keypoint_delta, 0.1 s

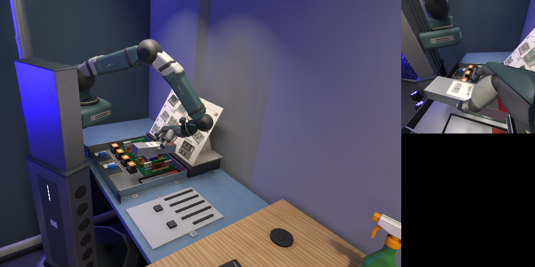R -148 539 1067, -63 66 -41, -55 -1 83, 32, tips 13 14 124, 14 77 125, 6 45 63. Base. Camera 1548, 4 40 92, 100 -9 0

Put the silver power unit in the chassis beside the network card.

R520541489494505515510505490t503517497i502483497m500499500 B500500500
